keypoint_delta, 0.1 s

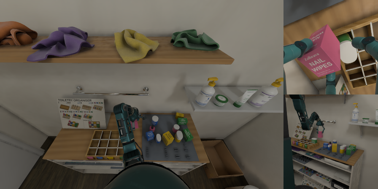R -66 678 390, 0 100 2, -78 1 -62, 70, tips 0 -43 153, 42 24 153, -33 19 152. Base. Head 8 44. Camera 884, 0 69 72, 100 0 0

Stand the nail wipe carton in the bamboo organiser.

R441501498462502500520496487t500507499i500500500m508496498
